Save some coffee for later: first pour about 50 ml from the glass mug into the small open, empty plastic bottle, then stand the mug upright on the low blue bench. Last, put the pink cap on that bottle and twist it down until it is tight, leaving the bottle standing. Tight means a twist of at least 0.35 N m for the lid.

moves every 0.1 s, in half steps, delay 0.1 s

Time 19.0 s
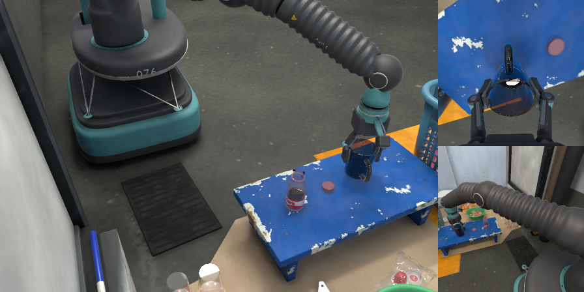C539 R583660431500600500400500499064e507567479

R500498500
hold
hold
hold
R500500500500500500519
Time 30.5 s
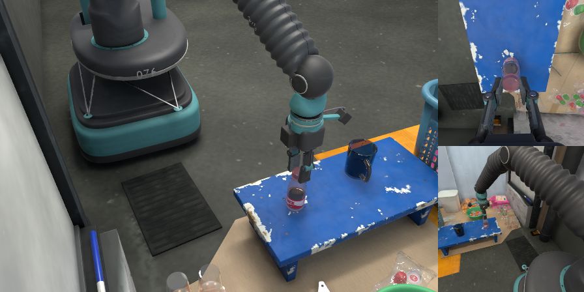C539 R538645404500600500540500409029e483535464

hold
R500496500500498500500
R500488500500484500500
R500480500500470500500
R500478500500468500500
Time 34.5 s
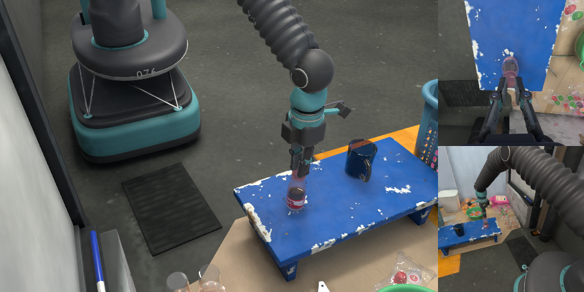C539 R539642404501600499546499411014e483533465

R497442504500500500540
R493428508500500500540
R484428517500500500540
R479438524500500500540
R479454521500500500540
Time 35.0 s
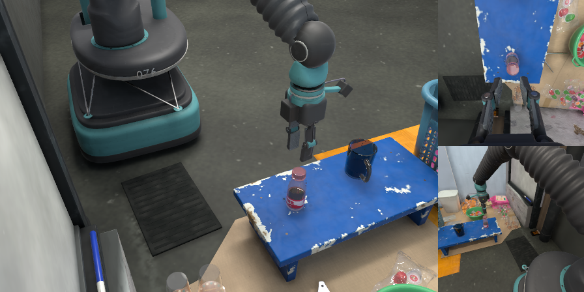C539 R537628406501600499546499411042e479523468

R486468516501500502534
R491484509
hold
hold
hold
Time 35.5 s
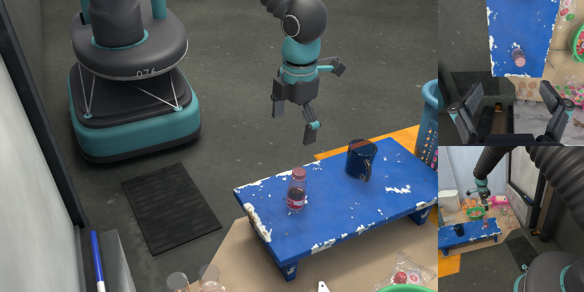C539 R533621410500600499546499411096e476516472

hold
R500500500
hold
hold
hold
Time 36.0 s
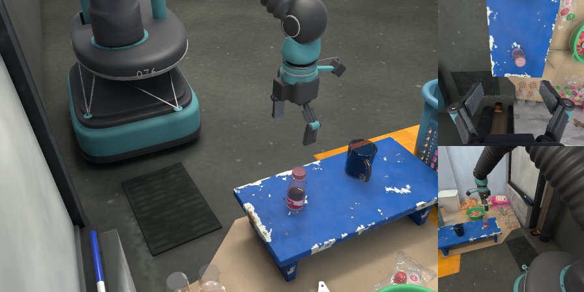C539 R533621409500600499546500411096e476516472

hold
hold
hold
hold
hold
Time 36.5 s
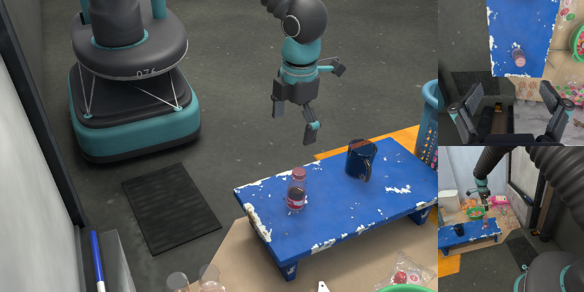C539 R533621409500600499546500411096e476516472

hold
hold
hold
hold
hold
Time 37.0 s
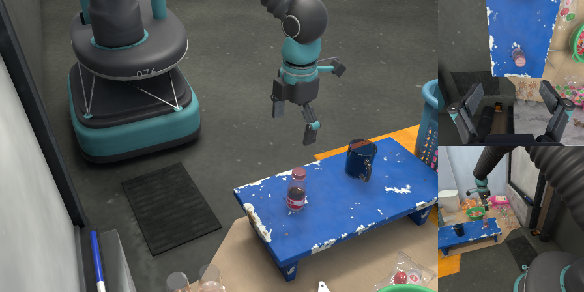C539 R533621409500600499546500411096e476516472

done
